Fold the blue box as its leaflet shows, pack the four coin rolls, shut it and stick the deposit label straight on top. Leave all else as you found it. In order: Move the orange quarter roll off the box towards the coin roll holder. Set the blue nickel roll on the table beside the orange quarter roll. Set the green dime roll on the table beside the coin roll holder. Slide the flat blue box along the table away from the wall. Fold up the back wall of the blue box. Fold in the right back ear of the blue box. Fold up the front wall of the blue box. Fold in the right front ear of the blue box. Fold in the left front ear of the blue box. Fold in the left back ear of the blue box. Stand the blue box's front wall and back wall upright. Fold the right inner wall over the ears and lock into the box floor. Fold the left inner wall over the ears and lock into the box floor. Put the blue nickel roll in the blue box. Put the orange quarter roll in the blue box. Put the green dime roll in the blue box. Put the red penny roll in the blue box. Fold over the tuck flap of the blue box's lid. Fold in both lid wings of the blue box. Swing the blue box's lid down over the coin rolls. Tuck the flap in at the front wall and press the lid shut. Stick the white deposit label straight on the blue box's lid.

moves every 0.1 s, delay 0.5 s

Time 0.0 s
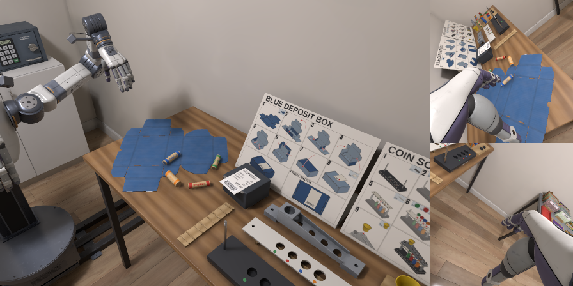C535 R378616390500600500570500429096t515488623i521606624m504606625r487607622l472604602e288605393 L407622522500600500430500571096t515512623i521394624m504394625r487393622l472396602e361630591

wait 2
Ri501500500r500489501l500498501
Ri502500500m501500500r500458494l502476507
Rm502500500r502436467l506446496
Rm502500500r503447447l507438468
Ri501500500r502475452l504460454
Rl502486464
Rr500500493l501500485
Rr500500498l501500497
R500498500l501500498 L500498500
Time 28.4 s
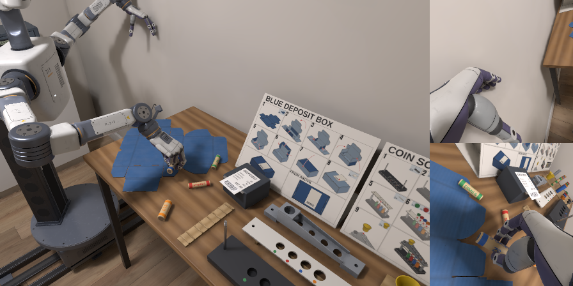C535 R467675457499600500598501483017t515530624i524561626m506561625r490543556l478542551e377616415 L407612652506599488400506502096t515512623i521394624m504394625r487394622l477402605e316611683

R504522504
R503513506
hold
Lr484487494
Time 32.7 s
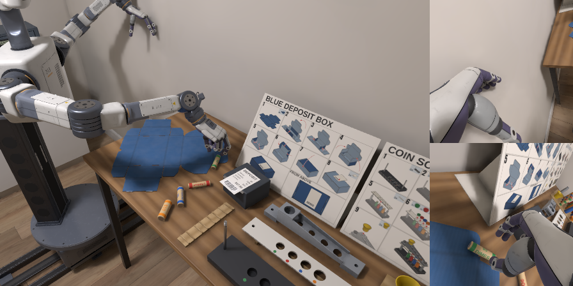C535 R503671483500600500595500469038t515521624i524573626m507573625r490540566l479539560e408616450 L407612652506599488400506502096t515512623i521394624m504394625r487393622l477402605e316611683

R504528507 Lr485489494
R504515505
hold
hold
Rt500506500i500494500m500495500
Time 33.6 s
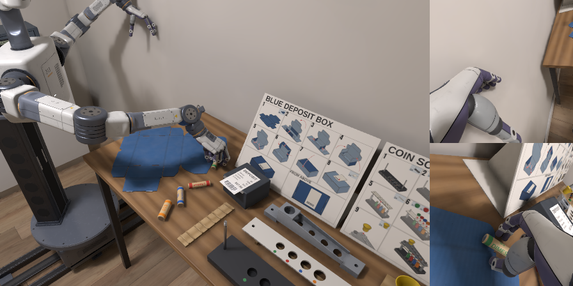C535 R502686486500600500595500469038t515520624i524573626m507573625r490540566l479539560e409623453 L407612652506599488400506502096t515512623i521394624m504394625r488394622l477402605e316611683

Rt500505500i500493499m500495500
Rt500506500i500495500m500495500
Rt501506500i500496500m500495500
Rt501507499i500496500m500495500
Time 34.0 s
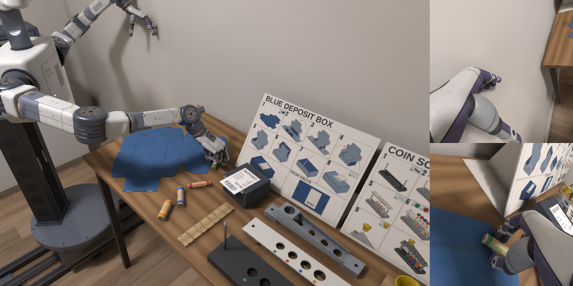C535 R502686486500600500595500469028t515524625i524568626m507567625r490540566l479539560e409623453 L407612652506599488400506502096t515512623i521394624m504394625r488394622l477402605e316611683

Rt501507499i500495500m500495500
Ri500499499m500498499
Rt501513496i499495498m499495497r500500498l500500498
Rt502521493i498492496m499492495r500500497l501500497 Lr484488494
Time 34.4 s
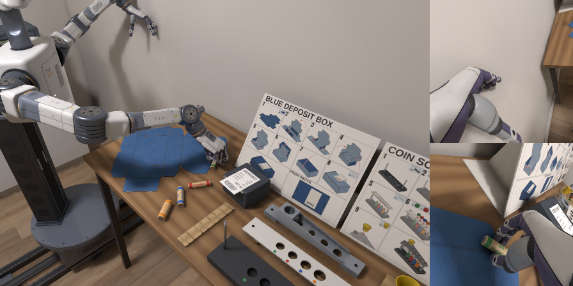C535 R502686486500600501595500469018t514528625i524561625m507561625r490540566l479539560e409623453 L407612652506599488400506502096t515512623i521394624m504394625r488394622l477402605e316611683

Rt502523492i498491496m499491495
R504498504i498490497m499490496r500500497l501501497
R504488504t502521493r500500497e499490497
R505479505l500500498e500486497 Le502501500
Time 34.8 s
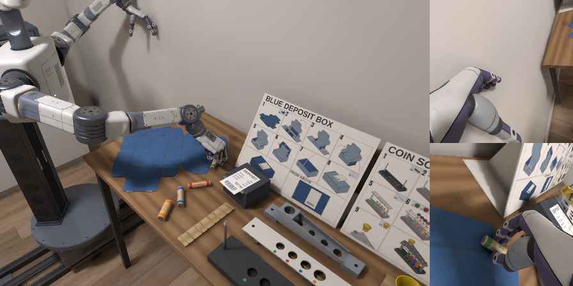C535 R502686486500600500595500469015t515529625i524559625m507560625r490540566l479539559e409623453 L407612652506599488400506502096t515512623i521394624m504394625r488394622l477402605e316611683

R504476506r500500497l500500498e501486498
R504482506 Le505505500
Rr500501497l500501498
R504499506
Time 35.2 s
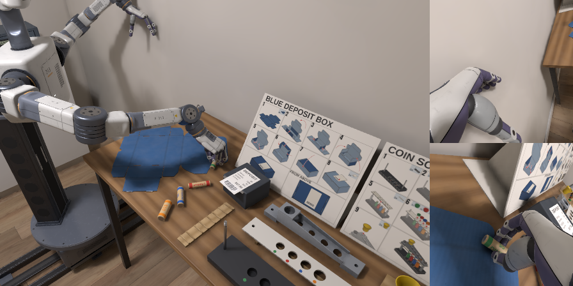C535 R502682485500600500595500469013t515531624i524559625m506559625r490540561l479540555e409622452 L407612652506599488400506502096t515512623i521394624m504394625r487394622l477402605e316611683

R504503505m500490495l500501498 Lr485487494
Ri498490496r499501498l500501498
hold
hold
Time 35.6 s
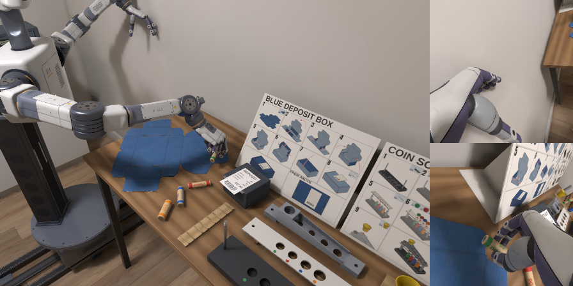C535 R502675485500600500595500469013t515531624i524559626m506559625r490541558l479540553e409617451 L407612652506599488400506502096t515512623i521394624m504394625r487394622l477402605e316611683

R504504506r500502499
R504505506
hold
R505503505
hold
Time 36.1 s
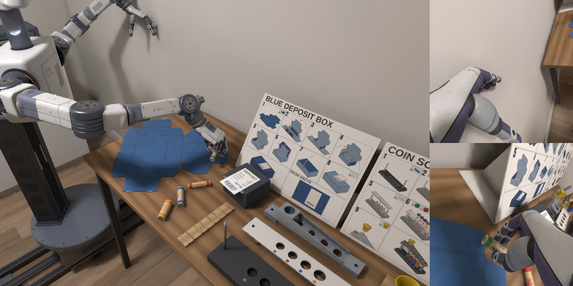C535 R502675485500600500595500469013t515531624i523559625m506559625r490542556l478542551e409617451 L407612652506599488400506502096t515512623i521394624m504394625r488393622l477402605e316611683

hold
R488496487 Lr485488494
R472490468499499500500
R463485454 Lr484488494
